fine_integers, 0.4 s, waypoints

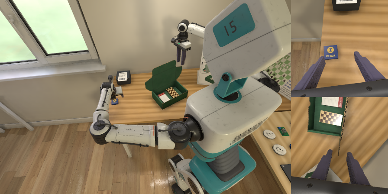R 580 -165 993, -3 1 -100, 100 3 -3, 40. L 623 364 866, 49 -15 -86, -28 -96 1, 80. Base. Camera -159 433 1648, 63 -24 -74, -45 -89 -9
58040,-16530,99343,-21694,-22422,217,3959,62329,36370,86619,29205,-4175,7970,7978,0,0,0

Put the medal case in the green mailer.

58044,-16548,99313,-21693,-22415,230,3959,65557,39744,83741,28999,-4708,8329,7979,-1,4,2
